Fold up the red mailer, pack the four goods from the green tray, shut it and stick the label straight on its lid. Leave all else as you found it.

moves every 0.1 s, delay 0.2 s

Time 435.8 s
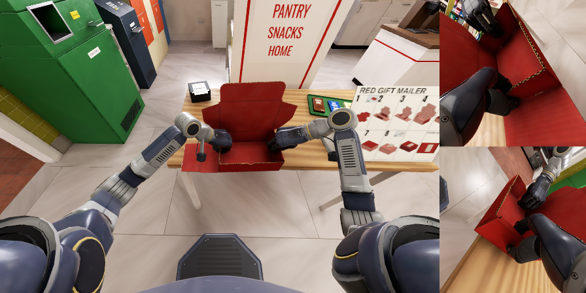C552 R562619339489596526401489498008t515539622i524561625m506562624r490543556l478541551e600609266 L505627344498598521401502483000t514463624i520450623m504450625r487449621l472449609e423606289 E500552

hold
Rt506527487i496483493
hold
hold
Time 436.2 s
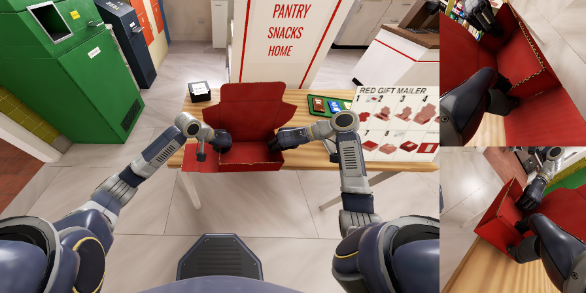C552 R562619339485595526401484499008t515539622i523561625m506562624r490543556l478541551e599610265 L505627344498598521401502483000t514463624i520450623m504450625r487449621l472449609e423606289 E500552

hold
R496501500500499497500
R496502500500499494500
R496502500500499493500
R496502500500500493500
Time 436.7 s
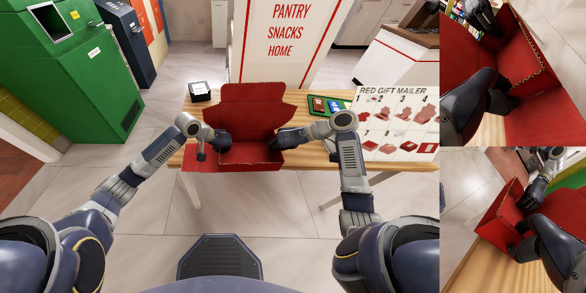C552 R562619339489596526401489498007t515539623i522561625m506561623r490543556l478541551e600610265 L505627344498598521401502484000t514463624i520450624m504450625r487449621l472449609e423606289 E500552

R496502500500500493500
R497502500501500493500t506529486m499492497
R497502500501499492500
R497502500500500492500
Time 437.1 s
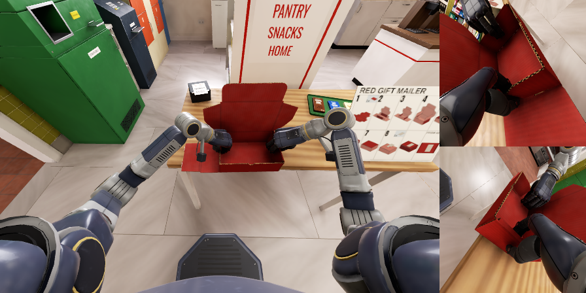C552 R562620339499596526400500498007t516538623i522560625m506560623r490543556l478541551e600608267 L505628344498598521401502484000t514463624i520450624m504449625r487449621l472449609e423606289 E500552

R497502500500500493500
R497502500500500494500
R498502500500500496500
R498502500
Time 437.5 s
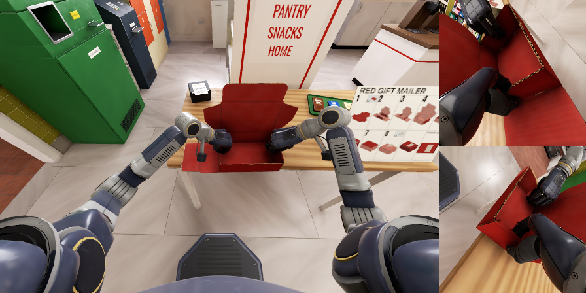C552 R562620339509596527401510498006t516538623i522560624m506559623r490543556l478541551e601607268 L505628344498598521401502484000t514463624i520450624m504449625r487449621l472449609e423606289 E500552

hold
Rt505529485i499486495
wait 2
R500506499499499505500t504524489i499488496m500497499
R501510498499499510500t504520492i499490497m500499500
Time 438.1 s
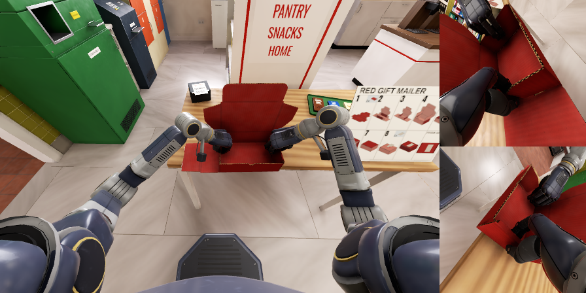C552 R562620339511596527401511498006t516538623i523559624m506559623r490543556l478541551e601607269 L505628344498598521401502484000t514463624i520450624m504449625r487449621l472449609e423606289 E500552

R501514498499499508500t504517493i499492497m500501500e497508489
R500518499t502514495i499493498m500499499
R499520499t502513495i499494498
R500523499t502512496i499495499m500499500
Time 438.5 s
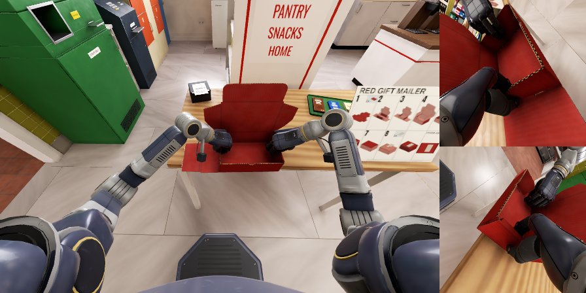C552 R562621340500596528400501497006t515538623i523559624m506560623r490544556l478541551e601609266 L505628344498598521401502484000t514463624i520450624m504449625r487449621l472449609e423606289 E500552

R501523499i500498499m500501500
Rt502513496
R502518499
R502513499t501513496m500501501
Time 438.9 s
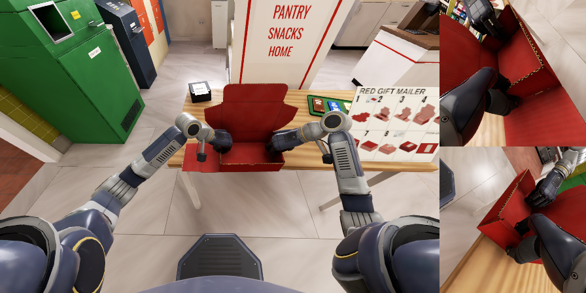C552 R562622340501596529400502497007t515535624i523556624m506559622r490543554l478541551e601609266 L506628345499598521401503484000t514462624i520450624m504449625r487449621l472449609e424606290 E500552

R501506499
R501501499t501512496
R501500499
Rt502512496i499496499m500498499
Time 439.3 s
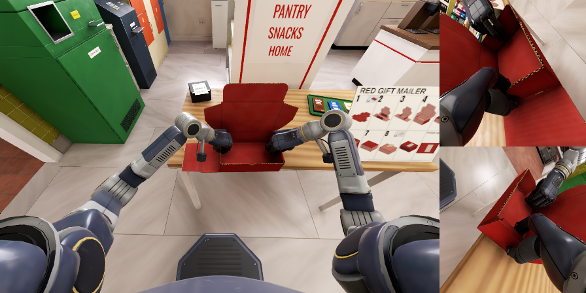C552 R562622339501596527400502497008t515536624i523557624m506561623r490544555l478541551e601609266 L505627344499598521401502484000t514463624i520450624m504449625r487449621l472449609e423606289 E500552

hold
Rm500499500
Rt502515495i499494499m500498500
Rt504525489i499489496m500494497r500499501
Rt504530485i498486494m500491495
Rt505532485i498485494m500491496r500499500
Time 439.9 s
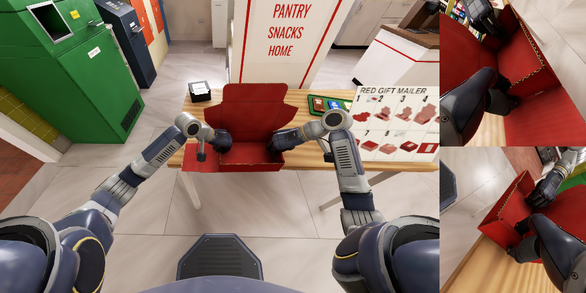C552 R562621339501596527400502497005t515537623i523557624m506558623r490544556l478541551e601609266 L505627344498598521401502484000t514463624i520450624m504449625r487449621l472449609e423606289 E500552

hold
hold
R500503499i497485493m499493497
hold
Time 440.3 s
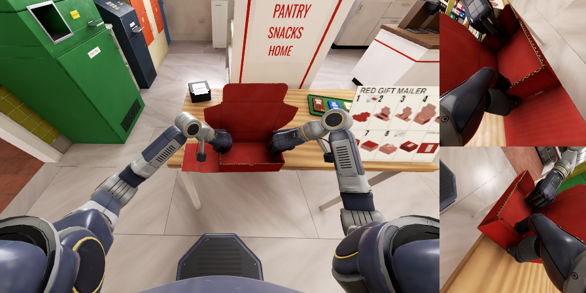C552 R562621339501596527400502497003t515538624i524556625m506557622r490544556l478541551e601609266 L505627344498598521401502484000t514463624i520450624m504449625r487449621l472449609e423606289 E500552

hold
L500507500
L499503500
L496501500500502501500
L492501500501505501500
